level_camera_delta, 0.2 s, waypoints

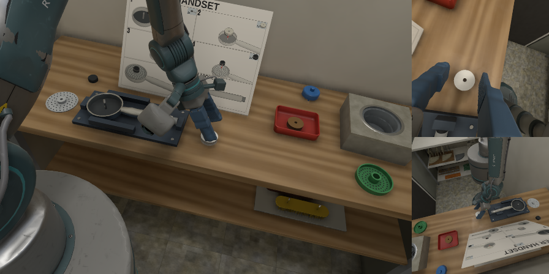R 66 592 542, 43 88 -18, -25 -8 -97, 60. Base. Camera 642, 7 74 67, 100 -9 0

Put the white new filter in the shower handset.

R501519502 B500500500
